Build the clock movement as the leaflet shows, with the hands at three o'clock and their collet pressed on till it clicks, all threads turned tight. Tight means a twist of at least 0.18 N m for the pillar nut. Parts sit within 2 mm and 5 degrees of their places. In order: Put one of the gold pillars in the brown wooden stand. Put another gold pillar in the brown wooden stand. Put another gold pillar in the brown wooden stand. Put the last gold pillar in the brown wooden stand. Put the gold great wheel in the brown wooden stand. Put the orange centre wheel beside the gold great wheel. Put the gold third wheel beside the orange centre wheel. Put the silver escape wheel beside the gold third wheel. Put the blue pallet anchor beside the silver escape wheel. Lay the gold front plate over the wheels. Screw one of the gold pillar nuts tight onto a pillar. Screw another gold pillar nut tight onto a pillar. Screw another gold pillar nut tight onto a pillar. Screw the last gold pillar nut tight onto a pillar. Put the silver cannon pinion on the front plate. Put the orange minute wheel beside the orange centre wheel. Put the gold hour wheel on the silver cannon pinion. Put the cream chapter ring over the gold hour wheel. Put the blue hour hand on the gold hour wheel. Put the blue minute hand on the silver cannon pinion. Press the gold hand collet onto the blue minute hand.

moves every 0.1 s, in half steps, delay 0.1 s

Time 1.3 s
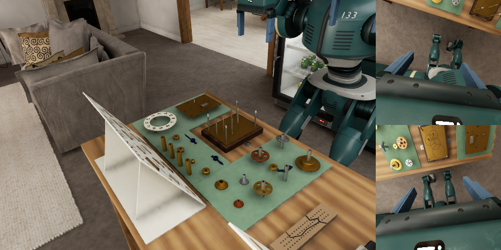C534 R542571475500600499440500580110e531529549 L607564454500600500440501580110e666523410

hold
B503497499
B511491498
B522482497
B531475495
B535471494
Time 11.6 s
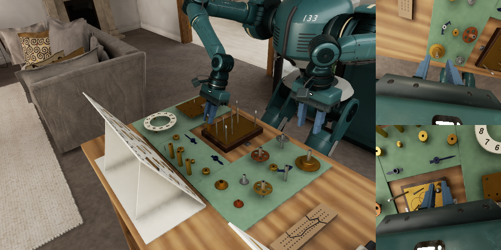C534 R499640460470593479443500582015e495552535 L567615407500600500443500582038e641555394

hold
hold
hold
R500490500
R500474500
R500458500
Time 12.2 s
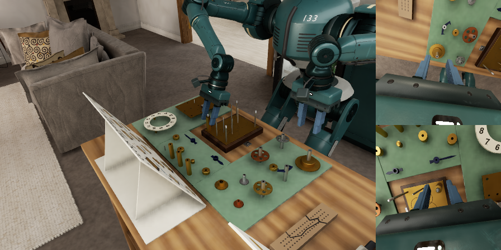C534 R499640460470593479443500582038e495552535 L567615407500600500443500582038e641555394

R500448500e508468513
R486448486500502500500
R460458465500506500500
R439476444500510498500
R430492434500510498500
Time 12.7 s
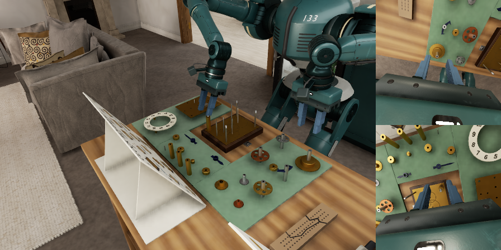C534 R497629459470593479443500582038e496546536 L567615407500600500443500582038e641555394

R426504432500510500500
R426510430500510502500
R426518430500510502500
R426524432500510502500
R437528441498510502500
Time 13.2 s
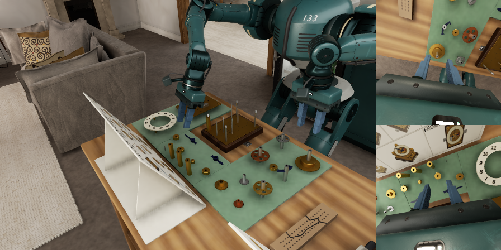C534 R476629440469594483452500588038e499558521 L567615407500600500443500582038e641555394

R453532458498508502500
R473528474
hold
hold
hold
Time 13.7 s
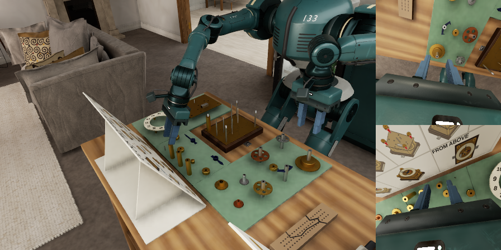C534 R466636430468594485457500590038e506570509 L567615407500600500443500582038e641555394

R498500500
hold
hold
R500514500
R500526500
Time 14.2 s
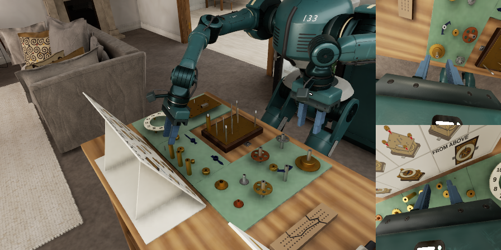C534 R465635430468593484457500590038e506570509 L567615407500600500443500582038e641555394

R500536500
R500538500
R500532498
R500526500
R500514500
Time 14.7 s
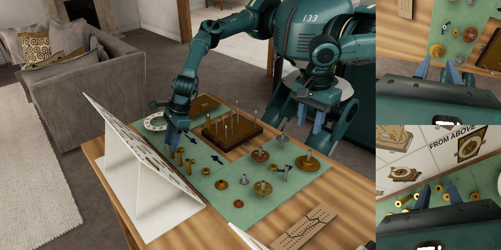C534 R466644430468593485457500590038e507575508 L567615407500600500443500582038e641555394

hold
hold
R500500500500500500462
hold
hold
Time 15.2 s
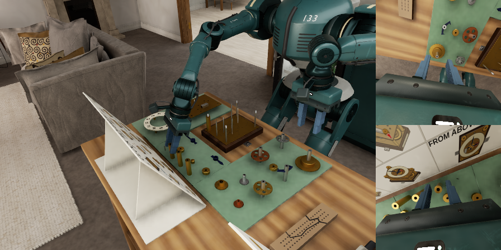C534 R465645430467593484457500590029e507576508 L567615407500600500443500582038e641555394

hold
hold
hold
R500498500
R500490500
R500478500
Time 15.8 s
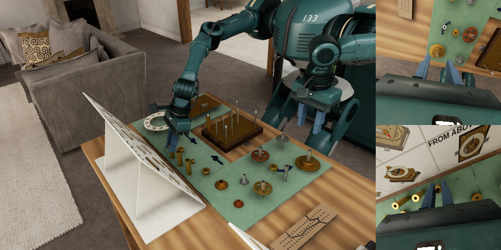C534 R465645430467593484457500590015e507576508 L567615407500600500443500582038e641555394

R500462500
R504448502
R524436519
R546434536500496500500e471416553
R564440555500494500500
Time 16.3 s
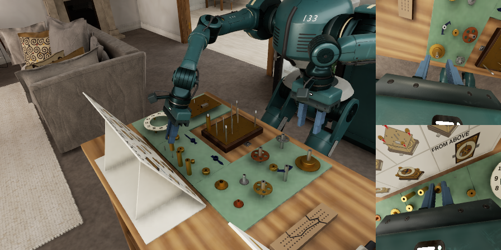C534 R467635431467593484457500590015e504568512 L567615406500600500443500582038e641555394

R574454564502494498500
R582462567502494498500
R582468567502494498500
R584472569500494498500
R584476569500494498500
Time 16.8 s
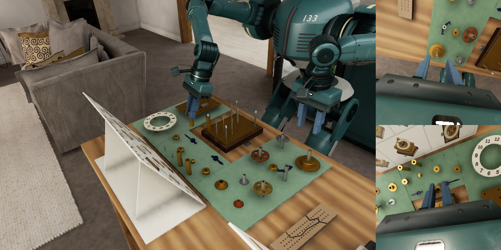C534 R486622447468593482452500588015e499548529 L567615407500600500443500582038e641555394

R584478569500494498500e504454545
R586482570502494500500
R586486570502494500500
R586490570502494498500
R584496569500494498500
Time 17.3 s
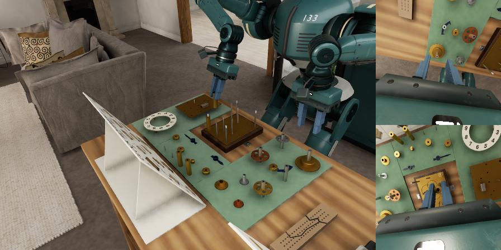C534 R508617465469593480447500585015e500537541 L567615407500600500443500582038e641555394

R582504567500494500500e514474516
R566516553500494500500e514482502
R546524536
R524518519
hold
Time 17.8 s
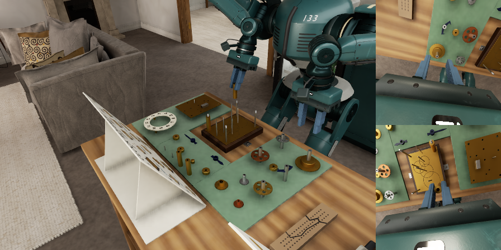C534 R527619480470593478443500582015e502532544 L567615407500600500443500582038e641555394

R502502500
hold
hold
R500504500
R500510500
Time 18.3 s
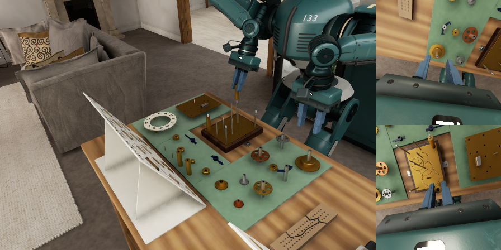C534 R528620480470593479443500582015e502532543 L567615407500600500443500582038e641555394

R500518500
R500522500
R500516500
hold
hold
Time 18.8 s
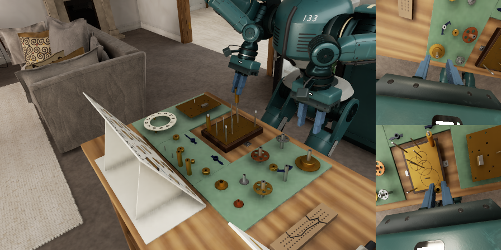C534 R528624480470593479443500582015e501534541 L567615407500600500443500582038e641555394

hold
R500514500
R500530500
R500544500
R500550500
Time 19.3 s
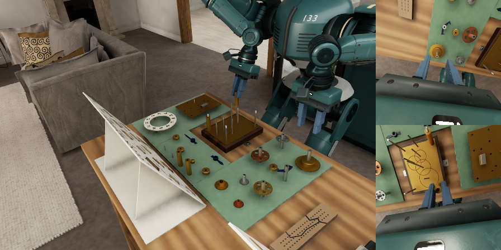C534 R528628480470593479443500582015e501536539 L567615407500600500443500582038e641555394

R500550500
R500544500e497522475
R500534500
R500524500
R500512500
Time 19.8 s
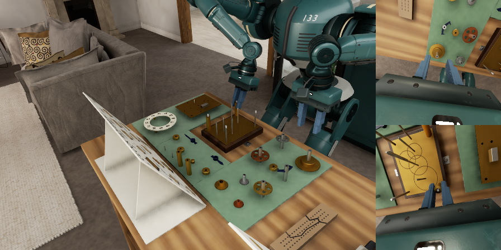C534 R528640480470593479443501582015e499542533 L567615407500600500443500582038e641555394

hold
hold
R500502500502500500513
hold
hold
hold
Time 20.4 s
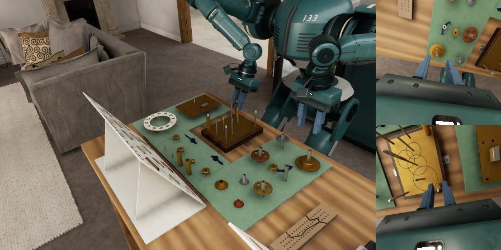C534 R528640480470593479443500582020e499543532 L567615407500600500443500582038e641555394

R500492500 L484502500498498500500
R500476500 L456504500496494503500
R500458500 L427508503493492505500
R500448500 L409512502491490507500
R488442513501500496500 L399514501491490507500
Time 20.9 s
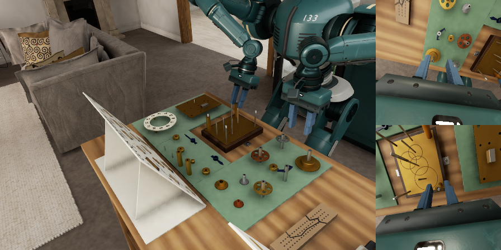C534 R528636480470593479443500582028e500540534 L558616407498600497440501580038e633553393

R467436534506500489500 L395514503491488509500e401484515
R446440556510500485500 L395514504491488509500e405488520
R437450568510498485500 L397514503489488509500e408498522
R430460574512500485500 L397516501491488509500e408504526
R426468575512500485500 L397518501491490511500e413508531
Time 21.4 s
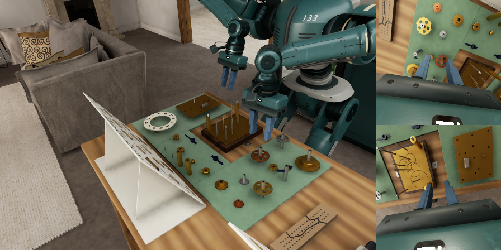C534 R518620491478596484442501582028e497536560 L531620408493599488432503573038e607550397

R424472577512500485500 L395520501491490511500e413512537
R424478577512500485500 L397520501491488509500
R422482577512500485500 L399520501491488511500
R419488580512500485500e506556577 L397524501491488511500
R430500572510500487500 L401528501491490511500
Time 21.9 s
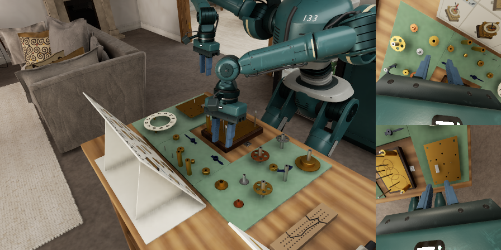C534 R497613511492599494443500582028e498545589 L504625409486597480424503565038e584554408

R444516555509500489500 L403534502491490511500
R465520534 L417538499493490511500
R484512514504500499500 L442540499493492509500
R496504503 L468532498495496505500
hold
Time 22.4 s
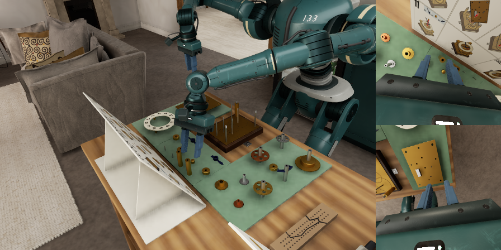C534 R485615523500600499442501582028e499554598 L482634409481594472419500558038e567566422

L496504498
hold
hold
L496508503
L493518507500498502500
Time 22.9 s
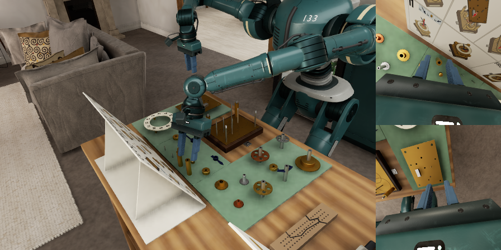C534 R485615523500600500442500582028e499553598 L480636409480593471418500558038e565568424

L495530507
L498534504
L500534500
L500526500
L500514500
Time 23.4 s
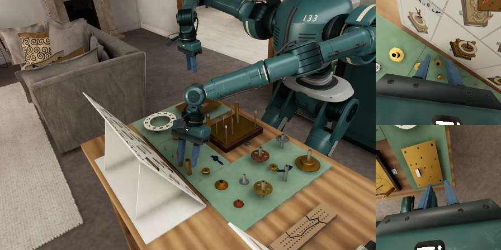C534 R485615523500600500442500582028e499553598 L479644410479593471418500557038e564573426

L500506500
hold
hold
L500500500500502500462
hold
L500498500500500500500
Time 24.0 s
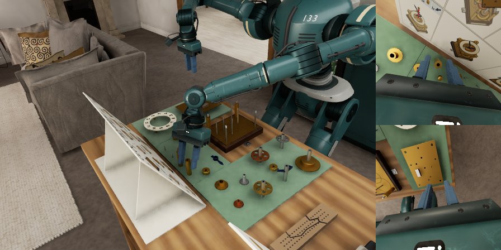C534 R485615523500600500442500582028e499553598 L479645410479593471418499557037e564574426

hold
hold
hold
hold
L500490500
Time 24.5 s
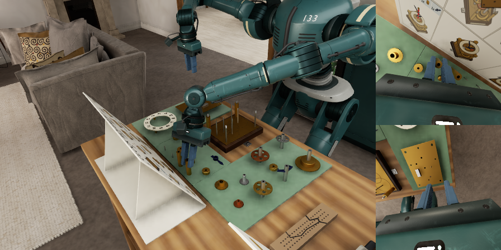C534 R485615523500600500442500582028e499553598 L479645410479593471418499557014e564574426

L500478500
L500460500
L504448502
L521438521500508500500
L543434544500516500500
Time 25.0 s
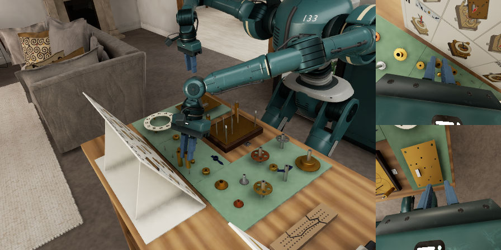C534 R485615523500600500442500582028e499553598 L480636411479593471418500558014e565569425

L559438558500520500500
L566448565502522498500e553428466
L570458570502522498500
L573462572500520498500
L575468572500520498500
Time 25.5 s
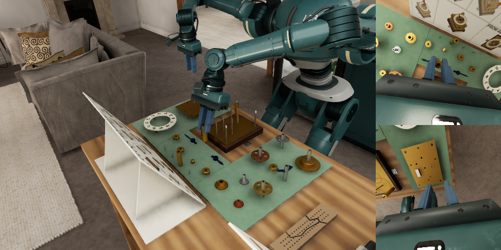C534 R485615523500600500442500582028e499553598 L497622427474593475431499572014e577551415

L572478570500520498500
L559494558500518500500
L543508542500514500500
L523510523
L509504509
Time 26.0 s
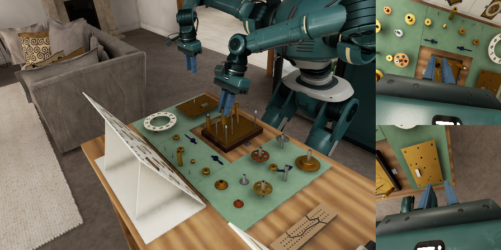C534 R485615523500600500442500582028e499553598 L512620441470593479442500582014e586543411

hold
hold
L500504500
L502510500
L502518500
L500522500
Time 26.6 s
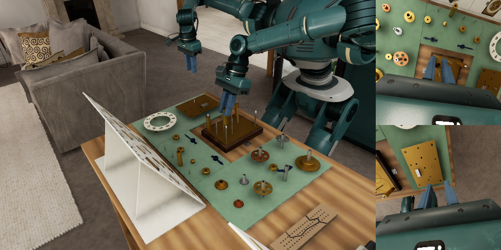C534 R485615523500600500442500582028e499553598 L513621442471593479442500582014e586544411

L500516502
hold
L500500500
hold
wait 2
L500514500
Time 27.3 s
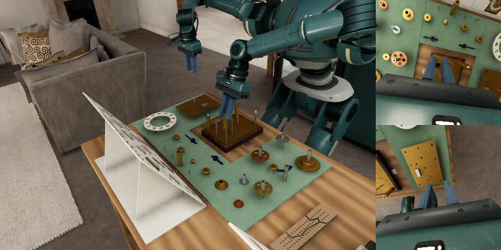C534 R485615523500600500442500582028e499553598 L513624442471593479442500582014e585545411

L500530500e489508505
L500544500
L500550500
L500550500
L500546500
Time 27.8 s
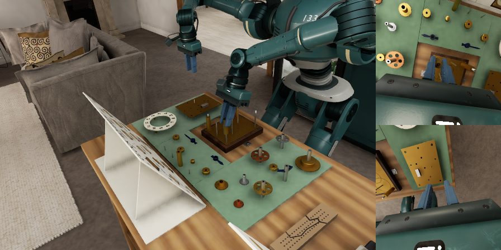C534 R485615523500600500442500582028e499553598 L513632442471593479442500582014e583549412

L500534500
L500524500
L500512500
hold
hold
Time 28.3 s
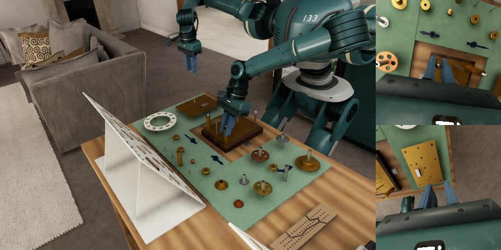C534 R485615523500600500442500582028e499553598 L513640442471593479442500582014e580553411

L500502500500500500524
hold
hold
hold
hold
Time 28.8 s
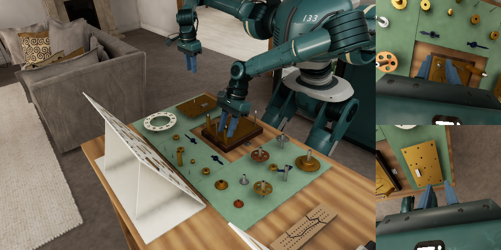C534 R485615523500600500442500582028e499553598 L513641442470593479442500582037e580553411

hold
L500490500
L500474500
L500458500
L500448500
L483450490500498500500
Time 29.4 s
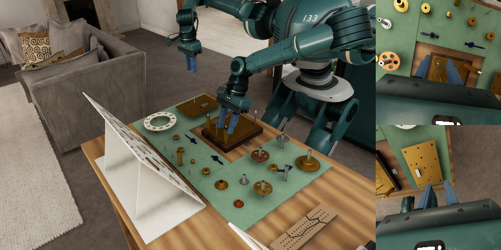C534 R485615523500600500442500582028e499553598 L513636442470593479442500582038e582551411

L453458474500494498500
L426474462500492498500
L413490456500490500500e460520527
L409502454500490502500e451530532
Re498506500 L409510452500490502500
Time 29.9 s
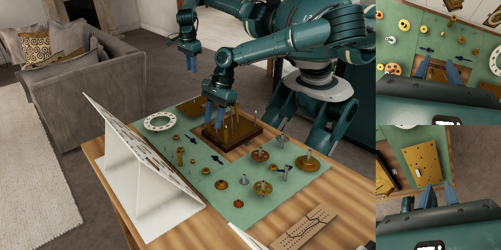C534 R485615523500600500442500582028e499553598 L499627435472593478438500578038e578551415

L411518452500490500500
L409524452500488500500
L423530460500490502500
L445534473498494502500
L468528484498496502500
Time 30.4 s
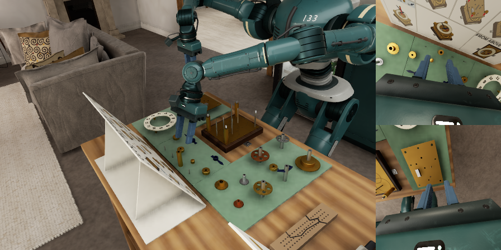C534 R485615523500600500443500582028e499554598 L476631423475594476431500572038e563565427

hold
L496504498
hold
hold
hold
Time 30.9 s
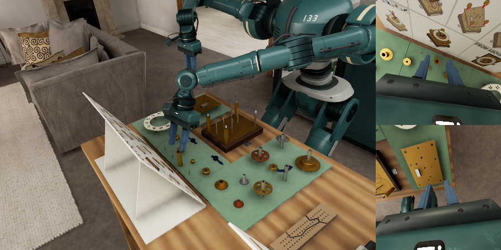C534 R485615523500600500442500582028e499554598 L472635421474593475429500571038e560570432

L500512500
L500526500
L500536500
L500536500
L500534500
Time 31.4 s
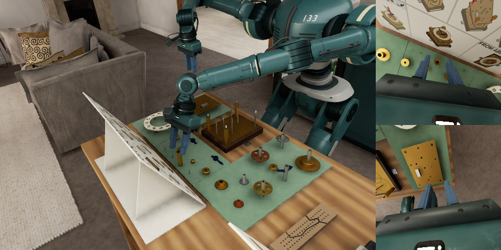C534 R485615523500600500442500582028e499554598 L472639421474593475429500571038e560573432

L500528500
hold
L500504500
hold
hold
L500500500500500500462
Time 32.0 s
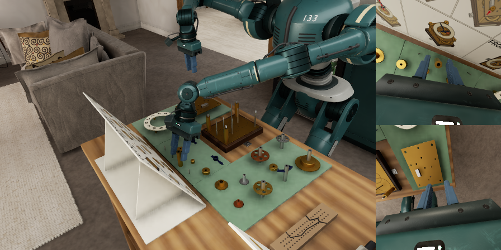C534 R485615523500600500442500582028e499554598 L472645421474593475429500571038e559576433

hold
hold
hold
hold
hold
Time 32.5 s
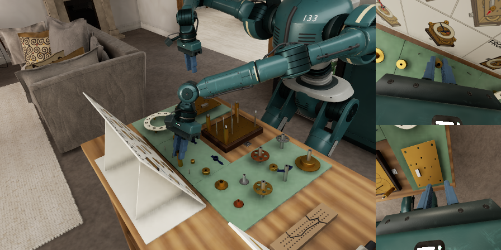C534 R485615523500600500442500582028e499554598 L472645421474593475429500571016e559576433

L500494500
L500484500
L500468500
L500456500
L513442508
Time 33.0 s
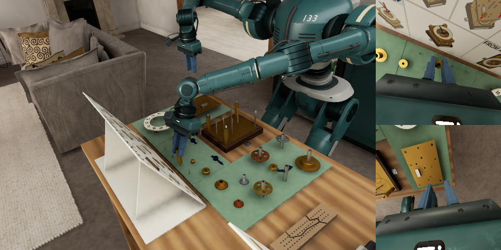C534 R485615523500600500442500582028e499554598 L472641421474593475430500571015e560574432

L535430523500504500500
L558430536500506500500
L577442546500506500500e555416451
L586456551502506498500
L592464554502506498500
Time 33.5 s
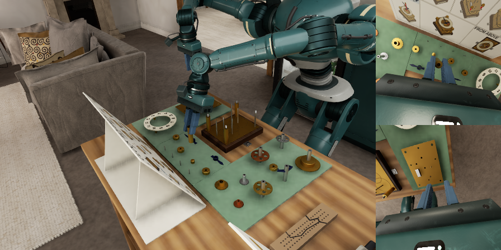C534 R485615523500600500442500582028e499554598 L485625429473593475432500574015e569557422

L594470556500506498500
L592474556500506498500
L594478556500506498500
L596482557500506500500e544456490
L596486557500506500500e541460493
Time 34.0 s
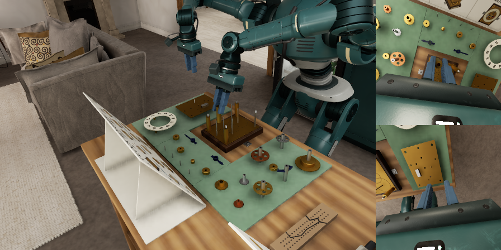C534 R485615523500600500442500582028e499554598 L510618443472593477437500577015e582543415

L595490559500506498500e535466496
L596496557502506498500e530472500
L596502557500506498500
L582512549500506498500
L562524538
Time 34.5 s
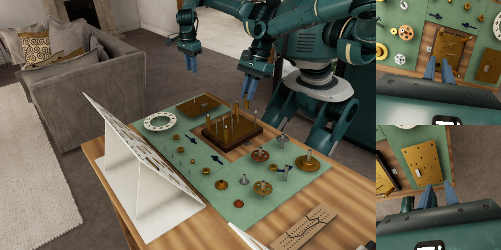C534 R485615523500600500442500582028e499554598 L535616457471593478441500581015e591534414

L537524525
L517514510
L504504502
hold
L500500500500502500500
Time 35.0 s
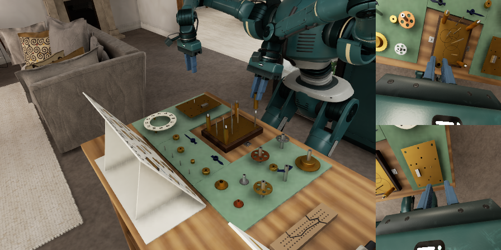C534 R485615523500600500443500582028e499554598 L542620461471593479442501581015e591534415

hold
hold
L500504500
L500510500
L500518502
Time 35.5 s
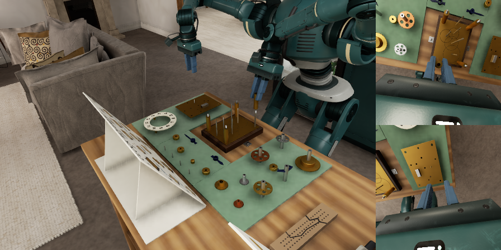C534 R485615523500600500442500582028e499554598 L542620461471593479443501582015e591534415

L500522502
L500516500
L500506500502500500500
hold
hold
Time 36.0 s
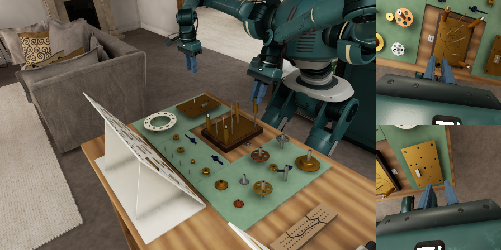C534 R485615523500600500442500582028e499554598 L542624461471593480443500582015e588536415

L500514500
L500532500
L500544500e475518507
L500550500e473520509
L500550500
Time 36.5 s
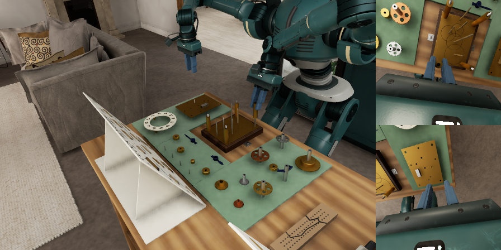C534 R485615523500600500442500582028e499554598 L542631461471594480443500582015e586539415

L500546500
L500534500
L500524500
L500512500
hold
